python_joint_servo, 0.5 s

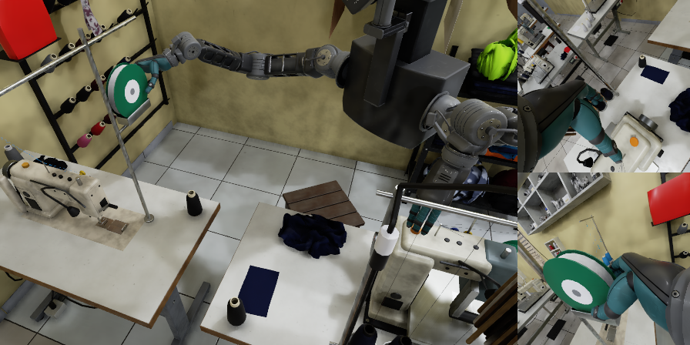R joints 35 64 -4 92 52 -55 80, 658 -538 518, 73 44 -51, 56 -82 9, 55, tips 15 11 124, 21 82 125, 4 81 125, -13 82 122. L joints 13 111 15 124 110 -87 47, 370 352 503, -31 -6 -95, -93 -17 31, 96, tips 15 12 123, 21 -106 124, 4 -106 125, -12 -107 121. Torso joints 402. Base. Camera 992 537 1125, -44 -57 -69, -78 62 -2
right.servo_j([0.614, 1.123, -0.069, 1.614, 0.900, -0.960, 1.393])
right.gripper.move(0.055)
right.move_thumb(0.015, 0.011, 0.124)
right.move_index(0.021, 0.082, 0.125)
right.move_middle(0.004, 0.081, 0.125)
right.move_ring(-0.013, 0.082, 0.122)
left.servo_j([0.223, 1.932, 0.259, 2.163, 1.913, -1.523, 0.819])
left.gripper.move(0.096)
left.move_thumb(0.015, 0.012, 0.123)
left.move_index(0.021, -0.106, 0.124)
left.move_middle(0.004, -0.106, 0.125)
left.move_ring(-0.012, -0.107, 0.121)
torso.move(0.402)
base.move(0.000, 0.000, 0.000)

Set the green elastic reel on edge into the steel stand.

right.servo_j([0.345, 1.208, 0.201, 1.693, 1.011, -0.960, 1.362])
right.move_thumb(0.015, 0.012, 0.124)
right.move_middle(0.004, 0.082, 0.126)
right.move_ring(-0.013, 0.081, 0.122)
left.servo_j([0.224, 1.933, 0.260, 2.161, 1.914, -1.524, 0.818])
